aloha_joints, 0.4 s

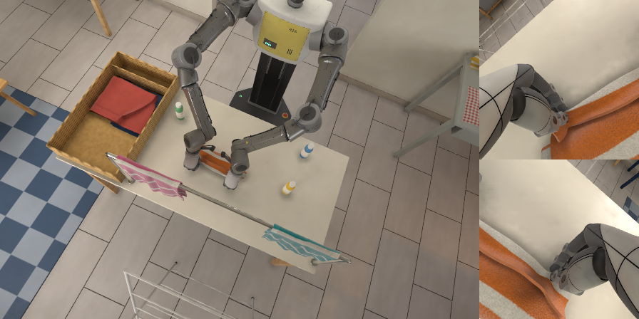R joints 86 32 -111 70 92 -46 58, 744 -143 831, -40 0 -91, 91 1 -40, 0, tips 19 50 132, 24 63 136, 5 58 134, -12 55 131. L joints 80 22 -96 61 82 -58 61, 749 48 831, -40 0 -91, -91 -1 40, 0, tips 18 -48 132, 23 -63 136, 5 -61 135, -11 -56 131. Torso joints 749. Base. Camera 1163 120 2218, -35 -5 -93, -40 91 10
[1.401, 0.389, -1.678, 1.071, 1.428, -1.009, 1.060, 0.00, 0.018, -0.048, 0.132, 0.023, -0.063, 0.136, 0.005, -0.061, 0.135, -0.011, -0.056, 0.131, 1.499, 0.563, -1.941, 1.228, 1.604, -0.798, 1.010, 0.00, 0.019, 0.050, 0.132, 0.024, 0.063, 0.136, 0.005, 0.058, 0.134, -0.012, 0.055, 0.131, 0.749, 0.000, 0.000, 0.000]

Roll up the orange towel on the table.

[1.397, 0.359, -1.666, 0.999, 1.448, -1.013, 1.011, 0.06, 0.016, -0.037, 0.134, 0.025, -0.064, 0.136, 0.007, -0.064, 0.136, -0.011, -0.065, 0.131, 1.485, 0.540, -1.921, 1.166, 1.627, -0.814, 0.961, 0.06, 0.016, 0.036, 0.134, 0.024, 0.064, 0.135, 0.007, 0.064, 0.135, -0.011, 0.063, 0.130, 0.748, 0.000, 0.000, 0.000]
